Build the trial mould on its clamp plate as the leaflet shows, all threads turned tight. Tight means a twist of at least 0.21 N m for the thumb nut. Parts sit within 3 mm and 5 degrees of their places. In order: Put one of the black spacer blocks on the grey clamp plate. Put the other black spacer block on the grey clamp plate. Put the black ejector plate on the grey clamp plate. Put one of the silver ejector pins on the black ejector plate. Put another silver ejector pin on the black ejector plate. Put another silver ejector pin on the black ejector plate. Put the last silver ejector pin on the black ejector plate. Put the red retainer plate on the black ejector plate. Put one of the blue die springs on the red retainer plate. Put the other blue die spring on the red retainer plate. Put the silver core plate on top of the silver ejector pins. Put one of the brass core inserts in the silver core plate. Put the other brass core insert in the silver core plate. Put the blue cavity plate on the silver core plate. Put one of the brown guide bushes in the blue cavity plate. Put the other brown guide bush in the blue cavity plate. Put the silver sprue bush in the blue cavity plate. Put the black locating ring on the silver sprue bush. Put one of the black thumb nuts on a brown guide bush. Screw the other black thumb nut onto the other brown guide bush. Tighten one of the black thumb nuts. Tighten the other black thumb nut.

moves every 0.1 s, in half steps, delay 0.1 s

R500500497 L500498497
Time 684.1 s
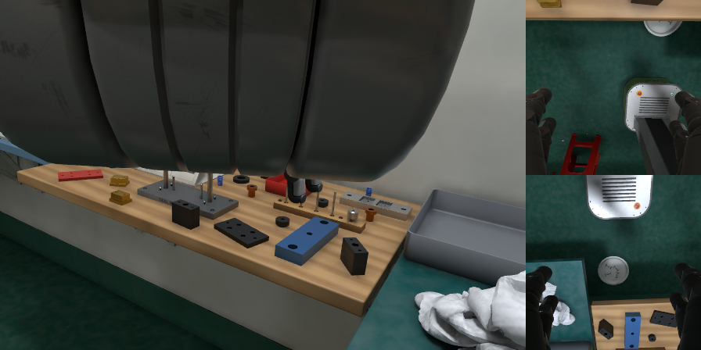C519 R497532350500600500415500553126t518426647i518574647m482574647r482426647e497497278 L428550420500600500585500447126t518574647i518426647m482426647r482574647e416507347

R500504497 L500504497
R500518497e500520500 L500518497e500520500
R500536497e500538500 L498536499e500536500
R500550497e500550500 L500550497e500548500
R500552500e500552500 L501552498e500550500
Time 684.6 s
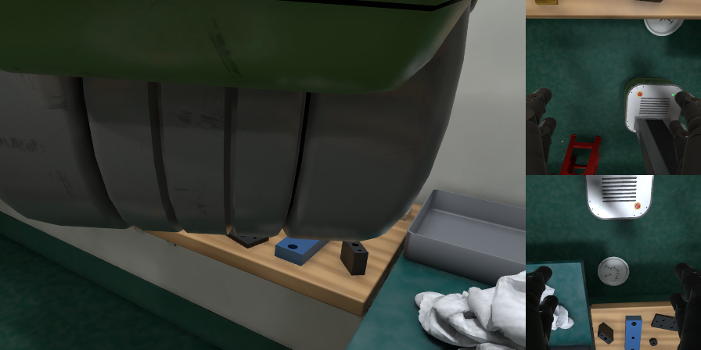C519 R497537349500600500415500553126t518426647i518574647m482574647r482426647e497501278 L428556420500600500585500447126t518574647i518426647m482426647r482574647e416511347

R500548500e500548500 L501548498e500548500
R500538497e500540500 L498536499e500542500
R500520497e500524500 L500520497e500528503
R500506497e500510500
hold
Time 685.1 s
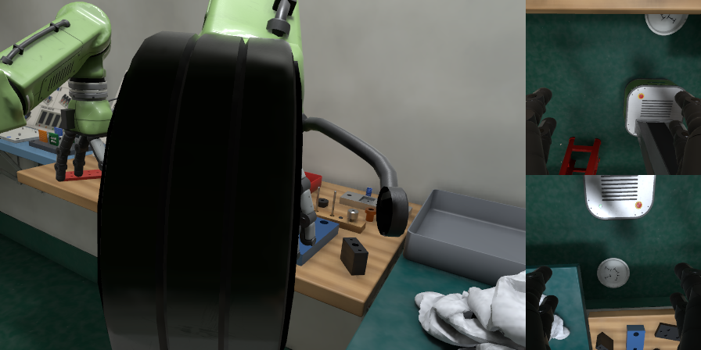C519 R497547350500600500415500553126t518426647i518574647m482574647r482426647e497512278 L429565420500600500585500447126t518574647i518426647m482426647r482574647e416522347

hold
hold
hold
B503503500
B510510501
B519519501
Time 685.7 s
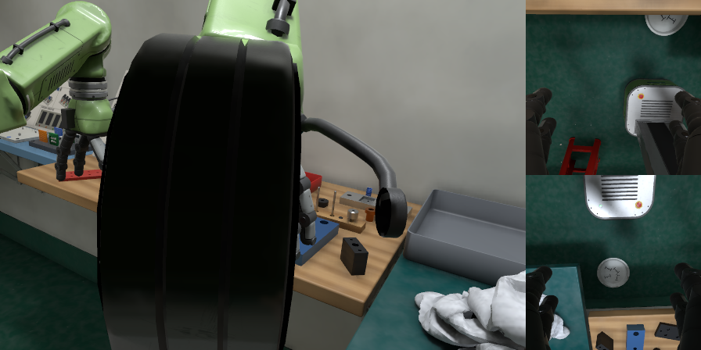C519 R497546350500600500415500553126t518426647i518574647m482574647r482426647e497512278 L428565421500600500585500447126t518574647i518426647m482426647r482574647e416522347

B528529502
B536536502
L496506512 B543542503
B546546503
B547548503
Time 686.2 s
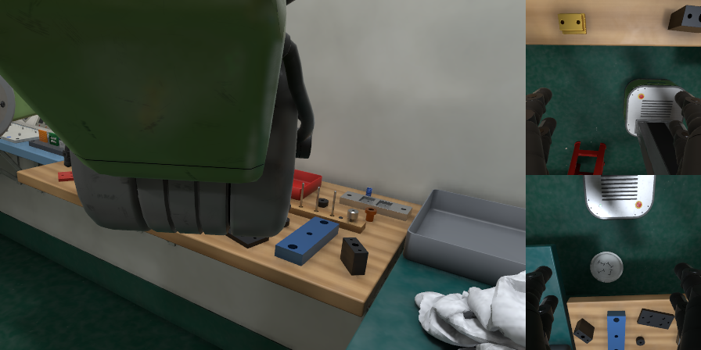C519 R491546374500600500415500552126t518426647i518574647m482574647r482426647e493512299 L422565445500600500585500447126t518574647i518426647m482426647r482574647e411522368

B547547503
B545544503
B540541503
B534535502
B527527502
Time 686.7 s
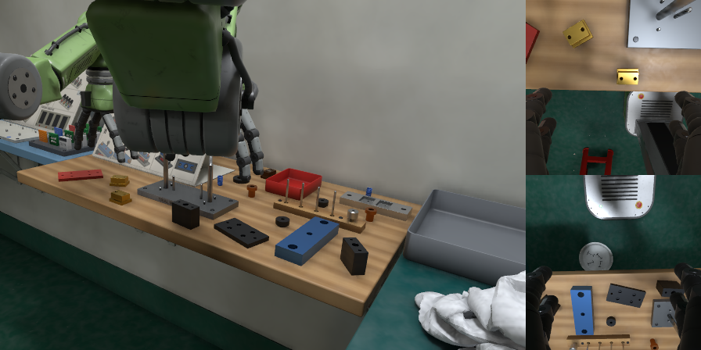C519 R482547407500600500414500552126t518426647i518574647m482574647r482426647e485512332 L413566476500600500586500448126t518574647i518426647m482426647r482574647e403522400

B518518501
B508508501
hold
hold
hold
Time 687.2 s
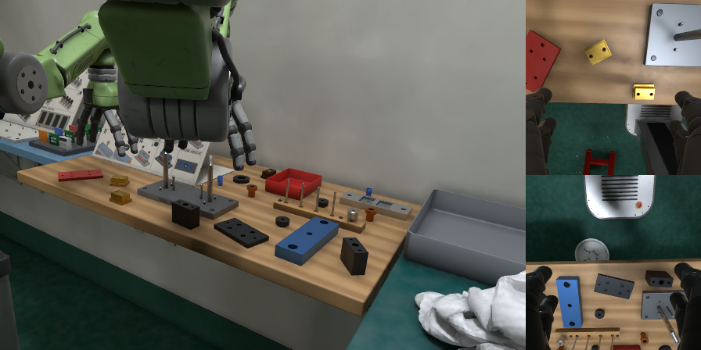C519 R480547415500600500414500551126t518426647i518574647m482574647r482426647e482512343 L410565484500600500586500449126t518574647i518426647m482426647r482574647e399522410

hold
hold
hold
R498500499
hold
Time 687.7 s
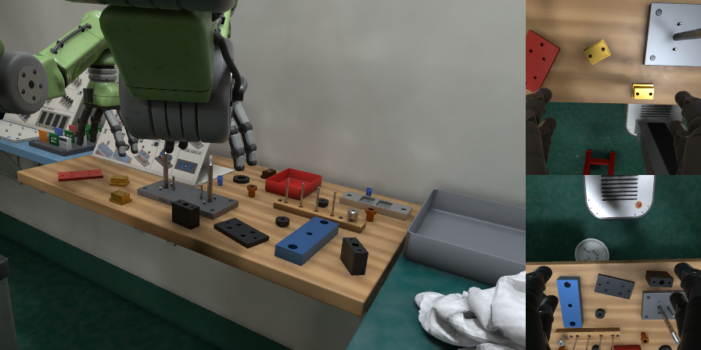C519 R480547415500600500414500551126t518426647i518574647m482574647r482426647e482512343 L410565485500600500586500449126t518574647i518426647m482426647r482574647e400522411

hold
hold
R518504509500494500500t500504500i500496500m500496500r500504500 L521496496500514500500t500495500i500505500m500505500r500495500
R540510524500488500500t500510500i500490500m500490500r500510500 L542492498500528500500t500490500i500510500m500510500r500490500
R563516537500480500500t500512500i500488500m500488500r500512500 L556488496500538500500t500488500i500512500m500512500r500488500
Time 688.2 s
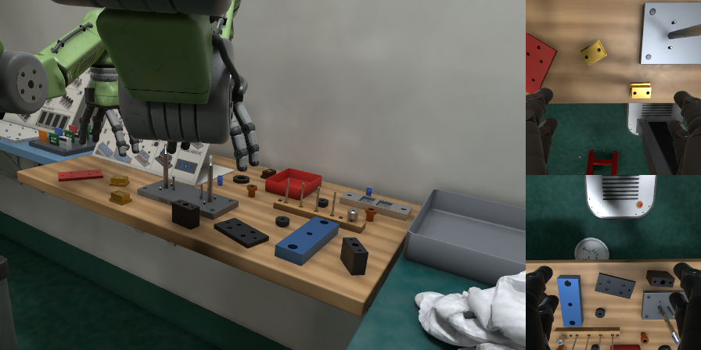C519 R482547416500600500413500549126t518428647i518571647m482571647r482429647e482512344 L413565484500600500582500443126t518571647i518429647m482429647r482571647e400522411

R576520542500474500500t500510500i500489500m500489500r500511500 L561488494500540500500t500490500i500511500m500511500r500489500
R587522538500472500500t500507500i500489500m500489500r500511500 L563488491500540500500t500493500i500511500m500511500r500489500
R587522528503474500500t500506500i500489500m500489500r500511500 L561486490500540500500t500495500i500511500m500511500r500489500
R570518514503478500500t500505500i500489500m500489500r500511500e508512516 L558486484500542500500t500495500i500511500m500511500r500489500e513484503
R552512502501484498500t500506500i500489500m500489500r500511500 L555486482500540497500t500494500i500511500m500511500r500489500
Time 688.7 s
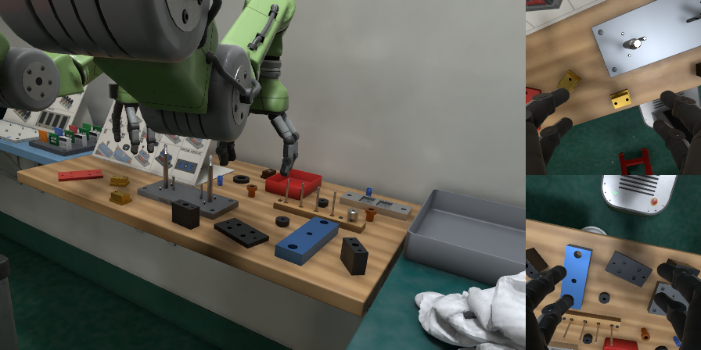C519 R502553425499600500404499529094t518443647i518553647m482553647r482447647e484514354 L428562483499600500558501418095t518557647i518446647m482446647r482554647e403521413

R537508496501488498500t500507500i500489500m500489500r500511500 L545488482500532497500t500493500i500511500m500511500r500489500
R533510493501490498500t500508500i500489500m500489500r500511500 L535490484501526498500t500492500i500511500m500511500r500489500
R546512490501486498500t500509500i500489500m500489500r500511500 L534492483500526500500t500491500i500512500m500512500r500488500
R562516485501482498500t500509500i500488500m500488500r500512500 L539490482500528500500t500491500i500512500m500512500r500488500
R563518481501480498500t500509500i500489500m500489500r500511500 L542488479498530499500t500491500i500511500m500511500r500489500
